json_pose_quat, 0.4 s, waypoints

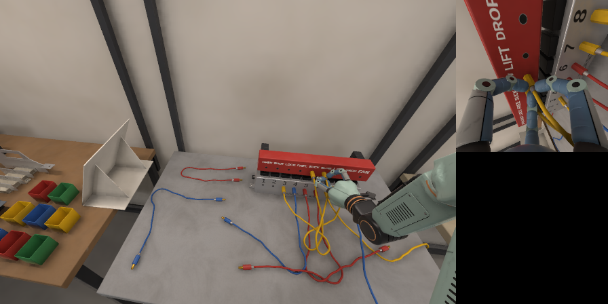R 566 -73 1030, 91 22 -34, -41 50 -77, 11, tips 0 -15 132, 12 7 133, -10 6 133. Base. Camera 54 222 1565, 74 11 -66, 14 -99 0
{"arm": {"position": [0.566, -0.073, 1.030], "rotation": [0.537, -0.460, 0.677, -0.200], "gripper": 0.011, "thumb": [0.000, -0.015, 0.132], "index": [0.012, 0.007, 0.133], "middle": [-0.010, 0.006, 0.133]}, "base": [0.000, 0.000, 0.000]}

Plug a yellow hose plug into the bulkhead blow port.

{"arm": {"position": [0.561, -0.073, 1.030], "rotation": [0.538, -0.461, 0.677, -0.200], "gripper": 0.000, "thumb": [0.000, -0.011, 0.130], "index": [0.005, 0.003, 0.128], "middle": [-0.004, 0.002, 0.128]}}
